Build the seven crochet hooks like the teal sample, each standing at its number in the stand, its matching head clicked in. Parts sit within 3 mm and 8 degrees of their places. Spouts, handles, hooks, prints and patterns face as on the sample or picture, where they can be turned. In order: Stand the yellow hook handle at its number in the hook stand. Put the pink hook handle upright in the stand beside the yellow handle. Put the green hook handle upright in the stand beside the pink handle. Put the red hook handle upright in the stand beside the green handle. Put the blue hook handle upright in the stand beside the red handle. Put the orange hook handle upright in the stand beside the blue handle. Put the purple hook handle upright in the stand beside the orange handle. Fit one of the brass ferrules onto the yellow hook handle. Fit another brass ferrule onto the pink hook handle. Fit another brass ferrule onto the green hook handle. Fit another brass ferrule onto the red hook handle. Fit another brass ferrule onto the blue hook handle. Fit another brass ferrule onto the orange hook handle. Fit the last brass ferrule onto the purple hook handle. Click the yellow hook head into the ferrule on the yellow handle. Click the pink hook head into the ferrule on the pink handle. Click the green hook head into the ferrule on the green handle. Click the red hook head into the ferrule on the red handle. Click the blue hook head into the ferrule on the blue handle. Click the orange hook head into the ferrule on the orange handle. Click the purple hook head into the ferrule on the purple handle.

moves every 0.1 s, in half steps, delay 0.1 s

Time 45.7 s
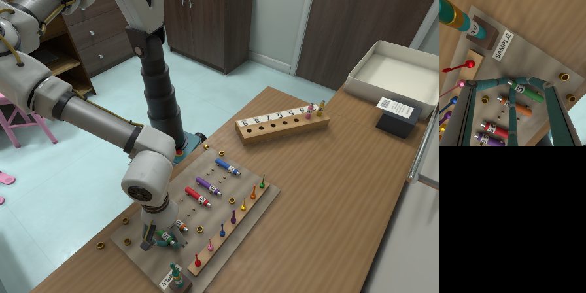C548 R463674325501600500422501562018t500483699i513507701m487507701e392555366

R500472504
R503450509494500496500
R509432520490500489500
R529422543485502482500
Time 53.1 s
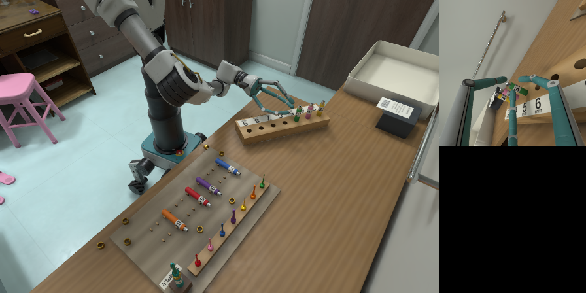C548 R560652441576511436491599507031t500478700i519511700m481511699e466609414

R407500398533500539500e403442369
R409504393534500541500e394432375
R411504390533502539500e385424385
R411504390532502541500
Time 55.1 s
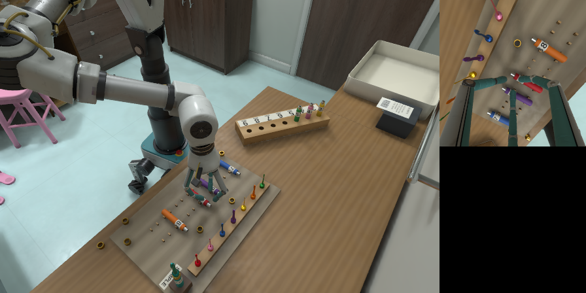C548 R488666357504600498422505562031t500478700i519511700m481511699e400558366

hold
hold
hold
hold
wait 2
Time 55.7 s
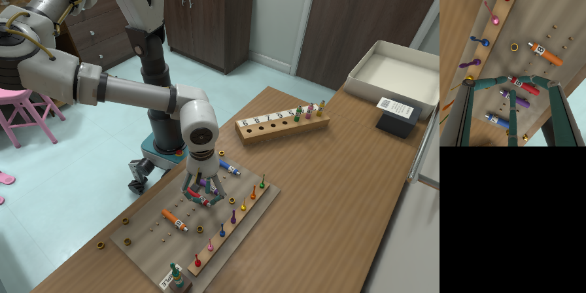C548 R486666355500600500422500562031t500478700i519511700m481511699e401558366

hold
R499506503
R499518503
R499530503
R501534502
R501528502
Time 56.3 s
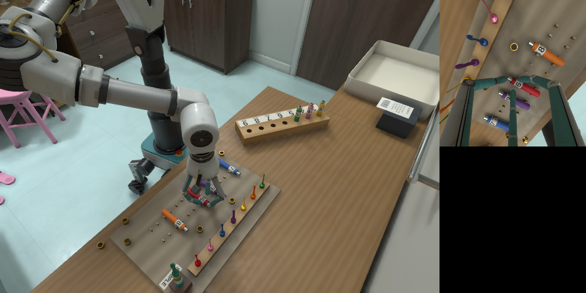C548 R486669355500600500422500562031t500478700i519511700m481511699e402559366

R499520503
R501510502500500500500
hold
hold
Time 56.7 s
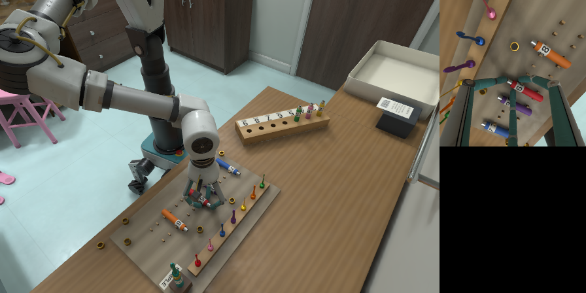C548 R486673354500600500422500562031t500478700i519511700m481511699e404560366

hold
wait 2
Rt500504500i494497500m505497501
hold
Ri494496500m505496500
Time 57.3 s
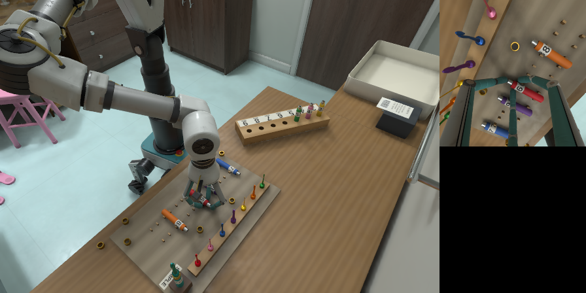C548 R486674354500600500422500562028t500479700i518510700m482511700e404560366

Rt500501500i494496499m506496499
Rt500502500i493495499m507495499
R499498503t500503499i493495498m508496498
Rt500505499i491496498m509496498
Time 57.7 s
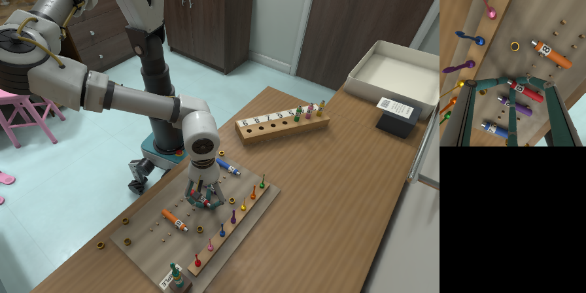C548 R486674354500600500422500562020t500481700i513507701m486507701e404560366

Rt500506498i489496497m511496497
Rt500507498m511497497
Rt500508497i489497496m512497496
hold
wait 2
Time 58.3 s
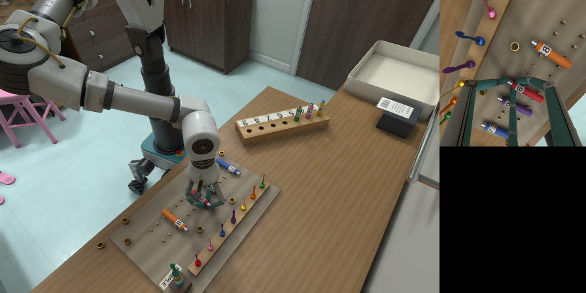C548 R486674354500600500422500562018t500483699i513508701m487508701e404560366

R499486503
R500472504497500499500
R502448510493500492500
R507432519486500484500
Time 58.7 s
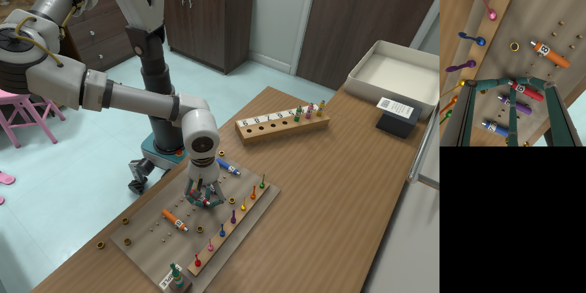C548 R486672355500600500422500562018t500484699i513508701m487508701e403560366

R524420542478500476500
R542422568471500468500
R562434592467500463500e475494503
R574450607466500459500e503510501
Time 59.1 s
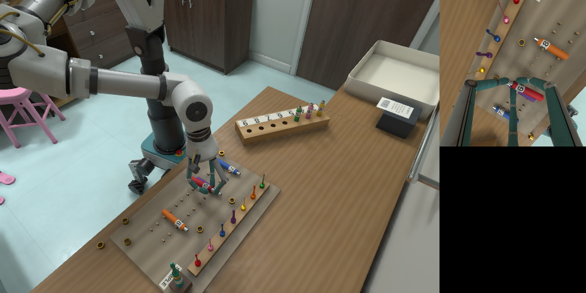C548 R492659360514598487423519561018t500484698i513508701m487508701e395557366

R580462613468500459500
R581470617468500459500
R583474616467500457500
R583474616465500457500
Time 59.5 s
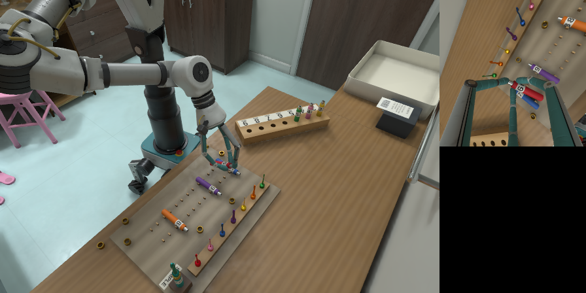C548 R506653377535588469431547555018t500484698i513508701m487509701e399560366

R583476614465500457500
R585474614467500457500e613580524
R585476614467500457500e622586536
R585476614465500457500e629588549
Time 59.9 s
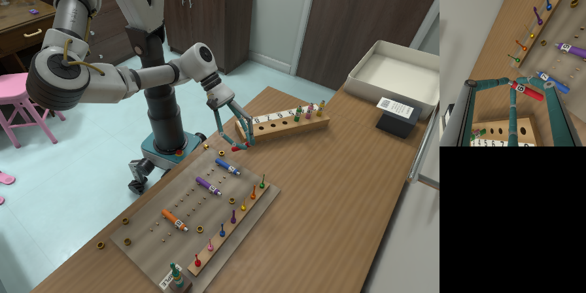C548 R519649393552572455443569545018t500484698i513508701m487509701e415573368

R585478614465500457500e630592565
R584478612465500457500e629588578
R584478612465500457500e624582589
R583480610465500457500e619572599
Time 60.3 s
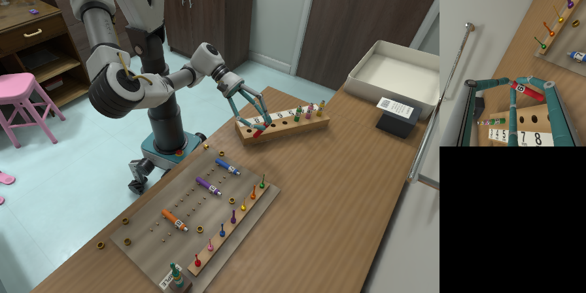C548 R536643412568545442465589528018t500484698i513508701m487509701e438588379

R585482609465500457500e609568605
R581488604468500460500e581576611
R569500590472500465500e547584604
R554514572477500472500e515584593
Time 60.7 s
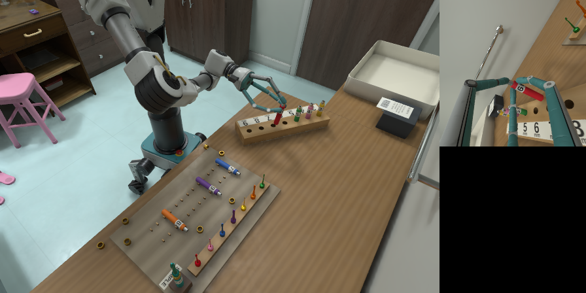C548 R548639428575519437485598512018t500484698i513508701m487509701e457600396

R534522547484498478500e497566567
R518524525488498485500e490546542
R506516511e490524519
hold
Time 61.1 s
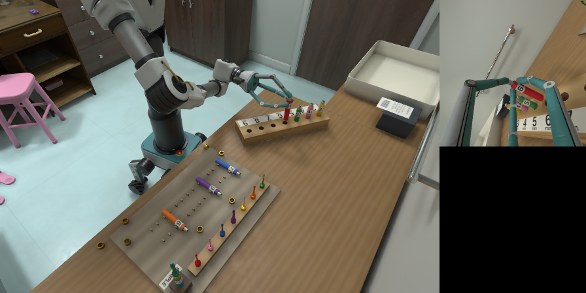C548 R556641437576501435500600501018t500484698i513508701m487509701e458612410

hold
hold
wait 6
R501500502501500504500
R503502501504500505500
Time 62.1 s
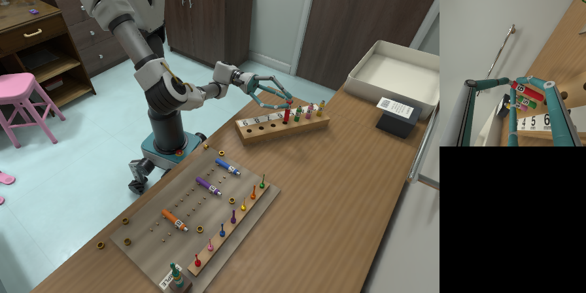C548 R556642437577500436500600500018t500484698i513508701m487509701e458614411

R504504500507500508500
R502508499508500510500
R501516502
R500524500
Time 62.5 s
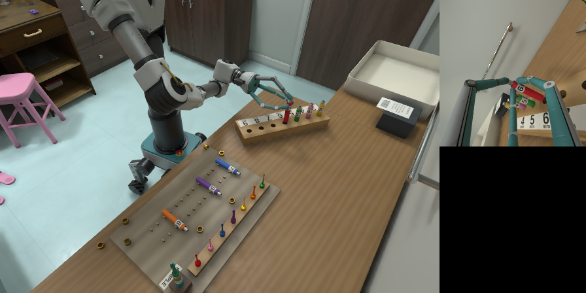C548 R557643437576505436496600503018t500484698i513508701m487509701e457614410

R501528502
R501530502
R499530503
R499530503
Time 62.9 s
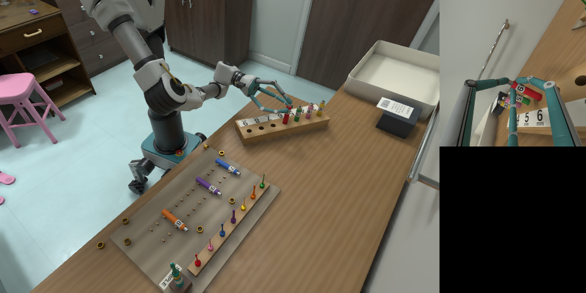C548 R557648437576507436495600504018t500484698i513508701m487509701e457615411

R499524503
R499518503
hold
hold
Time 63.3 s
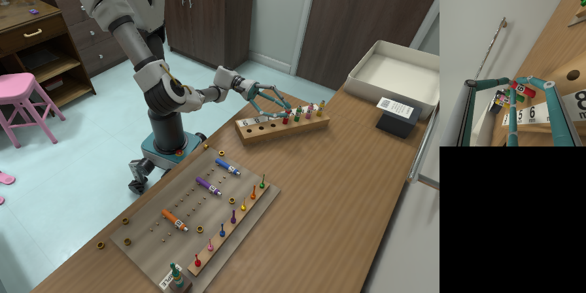C548 R557653437576507436495600504018t500484698i513508701m487509701e456617413

hold
hold
Rt500494500i506503500m494503500
Ri505503500m495503500
Ri505503500m495503500
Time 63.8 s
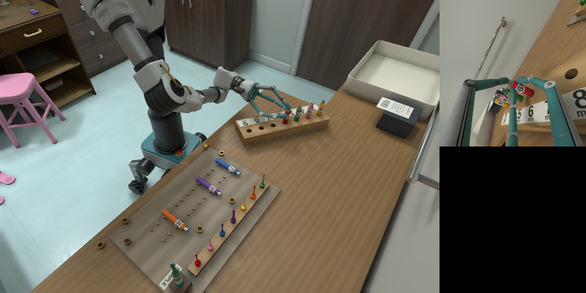C548 R557653437576507436495600504023t500481698i515509700m485510701e456617413

Ri503502500m497502500
Ri501500499m499500499
Rt500500501
hold
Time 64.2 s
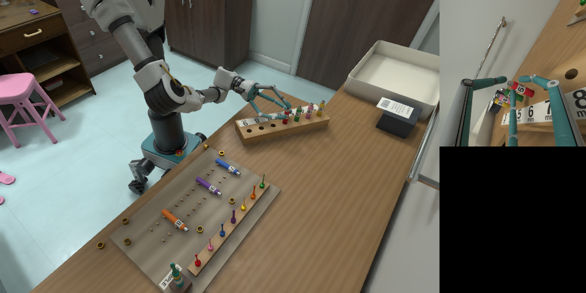C548 R557653437576507436495600504031t500478699i519511700m481512700e456617413

hold
hold
Rm499500500
R498498505m500499500
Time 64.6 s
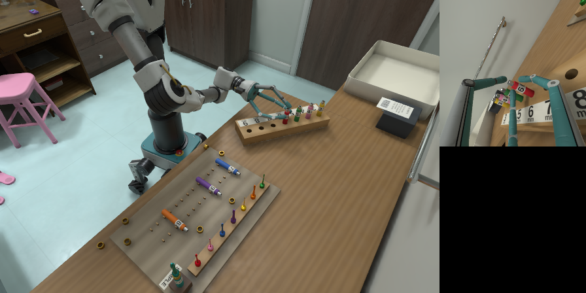C548 R557653437576507436495600504031t500478699i519511700m481511700e456617413

R491494510
R478490516503500501500
R463482520507500508500
R448482510515500518500
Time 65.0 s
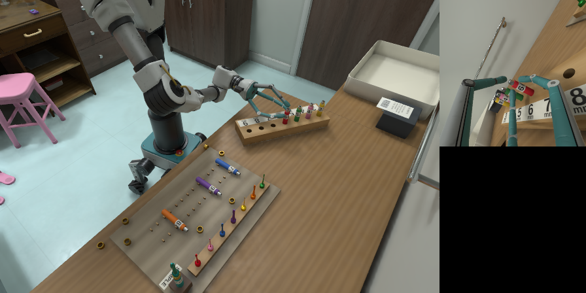C548 R555653438576508436494600505030t500478699i519511700m481511700e455617413

R437488480524500530500e456478439
R432494448532500540500
R432500425538500546500
R435504417541500549500
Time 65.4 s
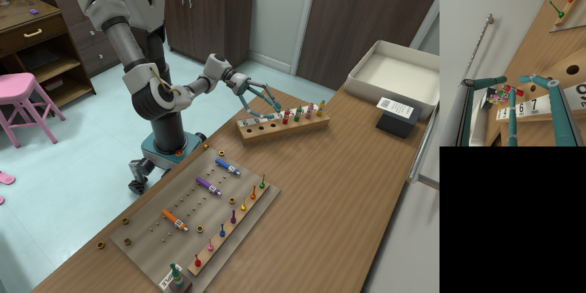C548 R545653434573530439477596519030t500478699i519511700m481511700e449614405

R440506413541500549500
R444508412539500549500
R445510409539500549500
R445510409539500549500
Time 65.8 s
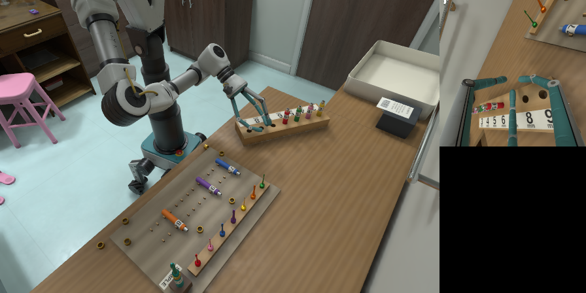C548 R536656421562558448455581537030t500478699i519511700m481511700e436605388

R445510407541500549500
R445512407541500549500e438404435
R446512407542500551500e448408447
R447514409542500551500e459416458
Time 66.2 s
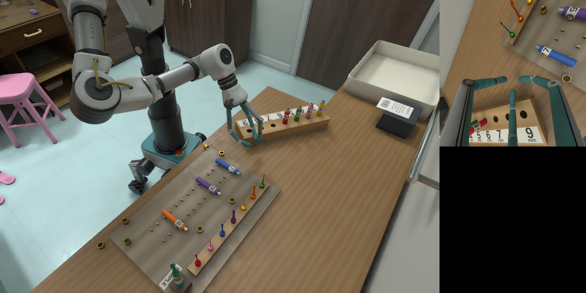C548 R525660406542583464435555552030t500478699i519511700m481510700e424591376

R450514410541500549500
R452514415540500545500
R459512428535500538500
R467508444529500532500
